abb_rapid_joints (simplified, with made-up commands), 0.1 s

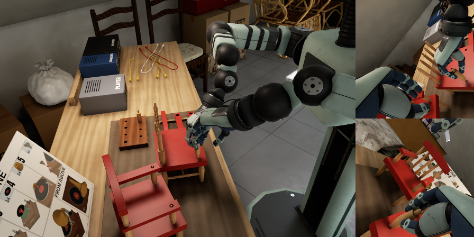R joints 100 14 92 100 63 29 -38, 524 74 170, 16 12 -98, 86 47 20, 10, tips 13 27 105, 20 50 106, 5 50 105, -9 35 49. L joints 137 58 63 108 44 -18 -71, 520 188 285, 15 -15 -98, -70 68 -21, 20, tips 13 -23 105, 18 -56 106, 4 -56 105, -10 -56 102. Torso joints 709. Base. Camera 663 665 714, -11 -80 -59, -98 18 -6
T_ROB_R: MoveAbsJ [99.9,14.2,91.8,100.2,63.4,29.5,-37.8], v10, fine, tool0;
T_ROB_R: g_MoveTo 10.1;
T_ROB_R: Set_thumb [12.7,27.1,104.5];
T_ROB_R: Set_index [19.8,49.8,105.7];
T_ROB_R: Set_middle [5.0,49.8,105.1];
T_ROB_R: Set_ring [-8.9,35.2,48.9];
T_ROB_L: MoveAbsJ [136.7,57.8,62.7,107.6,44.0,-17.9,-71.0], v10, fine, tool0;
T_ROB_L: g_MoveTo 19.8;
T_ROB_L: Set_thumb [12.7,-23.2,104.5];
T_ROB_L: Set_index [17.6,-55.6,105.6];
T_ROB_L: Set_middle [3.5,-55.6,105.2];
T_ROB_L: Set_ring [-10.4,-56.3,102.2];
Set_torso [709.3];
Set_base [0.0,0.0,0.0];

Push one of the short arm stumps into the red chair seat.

T_ROB_R: MoveAbsJ [99.3,14.3,91.2,100.3,62.6,30.1,-38.2], v40, fine, tool0;
T_ROB_R: g_MoveTo 0.0;
T_ROB_R: Set_thumb [14.2,35.2,102.5];
T_ROB_R: Set_index [18.9,45.2,104.1];
T_ROB_R: Set_middle [4.9,46.6,103.7];
T_ROB_R: Set_ring [-8.9,35.7,48.3];
T_ROB_L: g_MoveTo 20.3;
T_ROB_L: Set_index [17.6,-55.8,105.6];
T_ROB_L: Set_middle [3.5,-56.4,105.4];
T_ROB_L: Set_ring [-10.5,-56.5,102.2];
Set_base [0.0,0.1,0.0];
